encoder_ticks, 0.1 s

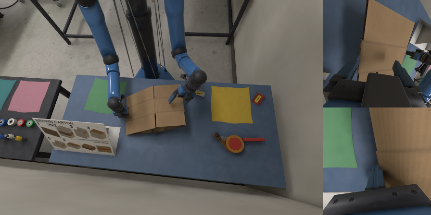R joints -6 17 81 0 -98 7, 538 -166 15, 0 -1 -100, 1 100 -1, 0. L joints 12 17 106 32 -115 7, 537 204 180, 18 -46 -87, 0 -88 47, 94. Torso joints 702. Base. Camera 894 133 1067, -35 -3 -94, 8 100 -6
1977,2240,2972,2045,934,2122,0,2187,2244,3256,2417,744,2122,94,702,0,0,2048

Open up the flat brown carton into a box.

1977,2242,2970,2050,935,2122,0,2184,2241,3250,2435,754,2131,94,701,0,0,2048
